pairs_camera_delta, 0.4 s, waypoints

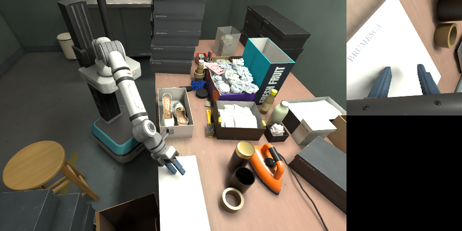R 20 230 723, 58 77 28, 63 -20 -76, 44. Camera 742, 2 -69 -73

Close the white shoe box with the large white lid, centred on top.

position x=-29 y=-16 z=+19 rotation rx=+0.4 ry=-0.3 rz=+0.2 grip=+1
